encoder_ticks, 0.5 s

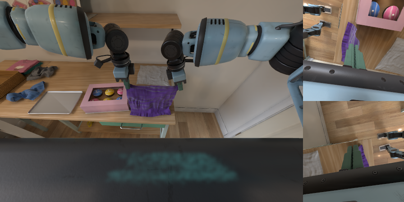R joints 113 22 -106 95 97 -97 -19, 448 -142 222, 0 -33 -94, -100 0 0, 2. L joints 122 26 -115 98 110 -74 -25, 450 116 231, 1 0 -100, 100 1 1, 2. Torso joints 515. Base. Head 0 52. Camera 90 0 573, 61 0 -79, 0 -100 0
3334,2294,843,3130,3147,944,1827,2,3439,2345,740,3166,3300,1206,1764,2,515,0,0,2048,2048,2640

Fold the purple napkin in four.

3286,2261,825,3028,3108,971,1765,5,3379,2312,733,3069,3279,1219,1709,0,516,0,0,2048,2047,2640
